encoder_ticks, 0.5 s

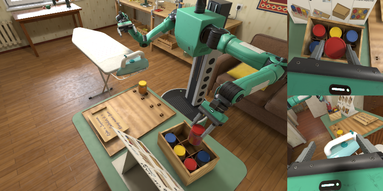R joints 40 29 -7 108 -75 87 -30, 558 -157 324, 4 96 -28, 99 -7 -10, 110. L joints 94 97 -91 89 -90 57 -2, 532 733 210, 59 6 -81, 10 -99 -1, 57. Torso joints 583. Base. Camera 916 1042 803, -28 -69 -67, -93 38 -1
2507,2382,1964,3272,1194,3034,1709,110,3123,3150,1009,3064,1027,2692,2024,57,583,0,0,2048

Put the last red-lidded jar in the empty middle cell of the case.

2506,2382,1964,3272,1194,3034,1709,110,3090,3153,983,3071,1029,2632,2029,44,583,0,0,2048
